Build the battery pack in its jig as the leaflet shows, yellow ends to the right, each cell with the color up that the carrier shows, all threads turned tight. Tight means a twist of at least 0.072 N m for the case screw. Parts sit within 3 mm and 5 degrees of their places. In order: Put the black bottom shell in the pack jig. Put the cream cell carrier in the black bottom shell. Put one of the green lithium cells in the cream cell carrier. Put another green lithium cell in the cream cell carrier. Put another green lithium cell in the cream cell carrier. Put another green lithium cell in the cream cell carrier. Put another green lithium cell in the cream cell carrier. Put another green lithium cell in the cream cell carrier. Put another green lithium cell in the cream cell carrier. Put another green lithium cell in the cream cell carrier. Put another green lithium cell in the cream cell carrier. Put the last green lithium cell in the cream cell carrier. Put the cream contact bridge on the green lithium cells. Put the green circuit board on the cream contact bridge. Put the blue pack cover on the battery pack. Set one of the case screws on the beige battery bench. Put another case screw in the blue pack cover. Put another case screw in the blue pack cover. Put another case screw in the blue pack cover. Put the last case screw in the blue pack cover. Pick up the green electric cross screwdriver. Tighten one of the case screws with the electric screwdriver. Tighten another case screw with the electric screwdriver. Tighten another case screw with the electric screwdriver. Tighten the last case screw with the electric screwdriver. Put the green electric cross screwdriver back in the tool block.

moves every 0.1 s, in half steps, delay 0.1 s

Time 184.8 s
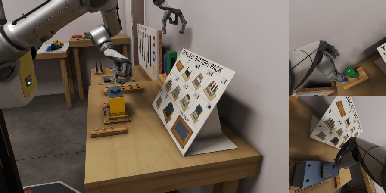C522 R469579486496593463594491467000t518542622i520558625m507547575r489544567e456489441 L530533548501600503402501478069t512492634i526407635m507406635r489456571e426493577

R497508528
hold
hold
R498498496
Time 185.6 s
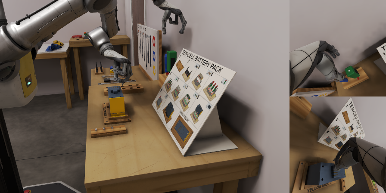C522 R468581495501594466595489472000t518542622i520558625m507547575r489544567e455490448 L530533548501600503402501478069t512492634i526407635m507406635r489456571e426493577

R465504530513498487500
R465504532513498487500
R473504523510498490500
hold
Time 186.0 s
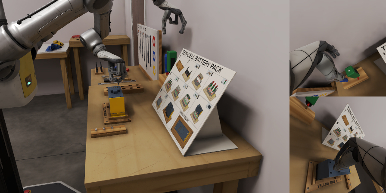C522 R462583501510596474594483472000t518542622i520558625m507547575r489544567e453490454 L530533548501600503402501478069t512492634i526407635m507406635r489456571e426493577

hold
hold
hold
hold
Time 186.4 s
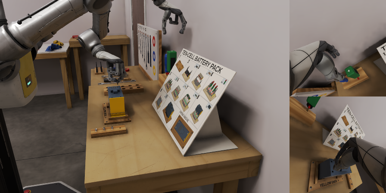C522 R462583501510596474594483472000t518542622i520558625m507547575r489544567e453490454 L530533548501600503402501478069t512492634i526407635m507406635r489456571e426494577

R496506500
R496512500t500502499i500495497r500501499
R498512498
R500508494
hold
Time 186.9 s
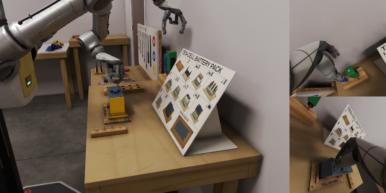C522 R462585502510596474594483472000t518542622i519558624m507547575r489545566e453491455 L530533548501600503402501478069t512492634i526407635m507406635r489456571e426493577

R498502496
hold
hold
hold
